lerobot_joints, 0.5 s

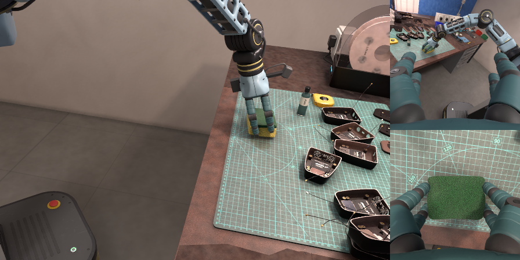R joints -64 142 19 74 113 -38 148, 588 -437 33, 26 -20 -95, -60 -80 0, 75, tips 19 -44 131, 19 47 131, -19 48 131, -19 -46 131. L joints 70 32 -33 72 -53 89 -121, 525 89 398, -16 -96 -21, -92 7 39, 112, tips 19 66 131, 19 -66 131, -19 -66 131, -19 66 131. Torso joints 640. Camera 19 -933 469, 49 67 -55, 83 -56 6
{"right_j1.pos": -63.7, "right_j2.pos": 141.7, "right_j3.pos": 19.0, "right_j4.pos": 74.5, "right_j5.pos": 113.0, "right_j6.pos": -37.9, "right_j7.pos": 148.5, "right_grip.pos": 67, "right_thumb_x.pos": 18.6, "right_thumb_y.pos": -44.1, "right_thumb_z.pos": 131.1, "right_index_x.pos": 18.6, "right_index_y.pos": 46.8, "right_index_z.pos": 130.6, "right_middle_x.pos": -18.6, "right_middle_y.pos": 47.6, "right_middle_z.pos": 130.6, "right_ring_x.pos": -18.6, "right_ring_y.pos": -46.5, "right_ring_z.pos": 130.8, "left_j1.pos": 69.8, "left_j2.pos": 31.7, "left_j3.pos": -32.6, "left_j4.pos": 71.9, "left_j5.pos": -52.6, "left_j6.pos": 89.1, "left_j7.pos": -120.9, "left_grip.pos": 100, "left_thumb_x.pos": 18.6, "left_thumb_y.pos": 66.1, "left_thumb_z.pos": 131.0, "left_index_x.pos": 18.6, "left_index_y.pos": -66.2, "left_index_z.pos": 131.0, "left_middle_x.pos": -18.6, "left_middle_y.pos": -66.2, "left_middle_z.pos": 131.0, "left_ring_x.pos": -18.6, "left_ring_y.pos": 66.2, "left_ring_z.pos": 131.0, "t1.pos": 640.1}

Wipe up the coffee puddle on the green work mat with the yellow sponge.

{"right_j1.pos": -44.4, "right_j2.pos": 131.7, "right_j3.pos": 2.5, "right_j4.pos": 89.1, "right_j5.pos": 106.4, "right_j6.pos": -39.1, "right_j7.pos": 162.5, "right_grip.pos": 54, "right_thumb_x.pos": 18.6, "right_thumb_y.pos": -41.4, "right_thumb_z.pos": 130.9, "right_index_x.pos": 18.6, "right_index_y.pos": 42.5, "right_index_z.pos": 130.9, "right_middle_x.pos": -18.6, "right_middle_y.pos": 41.9, "right_middle_z.pos": 131.2, "right_ring_x.pos": -18.6, "right_ring_y.pos": -43.0, "right_ring_z.pos": 131.0, "left_j1.pos": 69.9, "left_j2.pos": 31.6, "left_j3.pos": -32.6, "left_j4.pos": 71.9, "left_j5.pos": -52.6, "left_j6.pos": 89.1, "left_j7.pos": -120.9, "left_grip.pos": 100, "left_thumb_x.pos": 18.6, "left_thumb_y.pos": 66.1, "left_thumb_z.pos": 131.0, "left_index_x.pos": 18.6, "left_index_y.pos": -66.2, "left_index_z.pos": 131.0, "left_middle_x.pos": -18.6, "left_middle_y.pos": -66.2, "left_middle_z.pos": 131.0, "left_ring_x.pos": -18.6, "left_ring_y.pos": 66.2, "left_ring_z.pos": 131.0, "t1.pos": 640.1}
